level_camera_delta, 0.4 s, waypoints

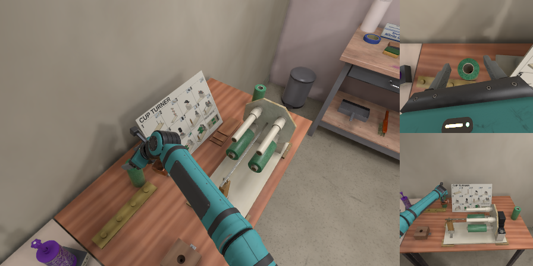R -249 771 538, -66 71 25, 35 0 94, 76. Base. Camera 948, 1 76 65, 100 -2 0

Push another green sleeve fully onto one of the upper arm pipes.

R501600499 B500500500
